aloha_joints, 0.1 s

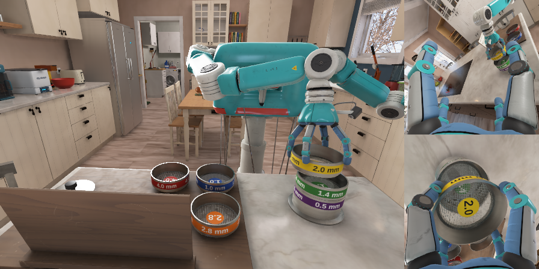R joints 79 5 -54 65 53 -95 110, 530 51 149, 29 1 -96, 70 -69 21, 110, tips 0 -63 125, 62 0 124, 0 61 124, -61 0 124. L joints 9 54 30 103 -54 76 -139, 416 401 339, 47 -88 -9, -88 -47 -3, 126, tips 0 73 123, 73 0 123, 0 -73 123, -73 0 123. Torso joints 546. Base. Camera 1006 -193 375, -93 -7 -35, -7 100 0
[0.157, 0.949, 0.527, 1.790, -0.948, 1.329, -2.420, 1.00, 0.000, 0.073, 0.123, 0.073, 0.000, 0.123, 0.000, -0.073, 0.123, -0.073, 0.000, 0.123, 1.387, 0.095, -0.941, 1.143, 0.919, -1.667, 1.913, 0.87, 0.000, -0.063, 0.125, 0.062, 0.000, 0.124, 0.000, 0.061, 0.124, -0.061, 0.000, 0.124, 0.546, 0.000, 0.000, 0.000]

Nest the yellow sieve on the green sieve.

[0.158, 0.949, 0.527, 1.790, -0.948, 1.329, -2.420, 1.00, 0.000, 0.073, 0.123, 0.073, 0.000, 0.123, 0.000, -0.073, 0.123, -0.073, 0.000, 0.123, 1.420, 0.034, -0.940, 1.045, 0.909, -1.635, 1.896, 0.75, 0.000, -0.056, 0.126, 0.048, -0.003, 0.126, 0.000, 0.047, 0.125, -0.048, -0.003, 0.126, 0.546, 0.000, 0.000, 0.000]
